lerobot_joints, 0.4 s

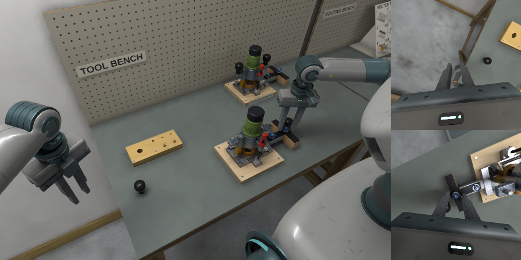R joints 82 66 -84 126 -93 90 -91, 475 -345 67, 0 1 -100, 50 87 1, 39. L joints 102 71 -91 119 99 -97 -102, 487 405 171, 0 0 -100, 49 -87 0, 26. Torso joints 683. Base. Camera 38 309 761, 61 -34 -71, -49 -87 0
{"right_j1.pos": 81.9, "right_j2.pos": 66.3, "right_j3.pos": -83.8, "right_j4.pos": 125.6, "right_j5.pos": -93.4, "right_j6.pos": 90.4, "right_j7.pos": -90.9, "right_grip.pos": 30, "left_j1.pos": 101.9, "left_j2.pos": 70.7, "left_j3.pos": -90.8, "left_j4.pos": 118.6, "left_j5.pos": 98.6, "left_j6.pos": -97.3, "left_j7.pos": -102.1, "left_grip.pos": 20, "t1.pos": 683.1, "forward.pos": 0.0, "left.pos": 0.0, "turn_left.pos": 0.0}

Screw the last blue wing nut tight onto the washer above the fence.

{"right_j1.pos": 82.9, "right_j2.pos": 66.1, "right_j3.pos": -84.8, "right_j4.pos": 125.4, "right_j5.pos": -93.0, "right_j6.pos": 90.5, "right_j7.pos": -151.8, "right_grip.pos": 30, "left_j1.pos": 102.0, "left_j2.pos": 70.7, "left_j3.pos": -90.7, "left_j4.pos": 118.6, "left_j5.pos": 98.7, "left_j6.pos": -97.4, "left_j7.pos": -102.1, "left_grip.pos": 20, "t1.pos": 682.0, "forward.pos": 0.1, "left.pos": -0.1, "turn_left.pos": 0.0}
